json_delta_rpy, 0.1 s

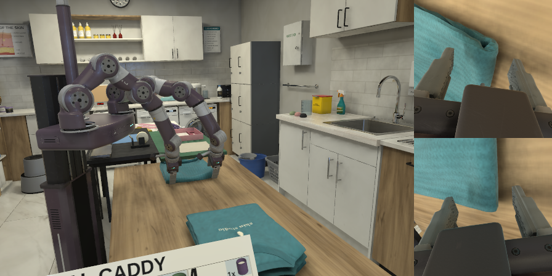R 294 167 846, -21 45 -87, 35 -80 -49, 75. L 493 250 848, -20 46 -87, 36 -79 -50, 75. Base. Camera 665 -1161 1346, -13 97 -22, 99 13 -4

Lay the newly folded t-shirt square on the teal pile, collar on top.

{"right": {"position": {"x": -0.8, "y": 2.3, "z": -3.5}}, "left": {"position": {"x": -1.2, "y": 2.2, "z": -3.4}}}
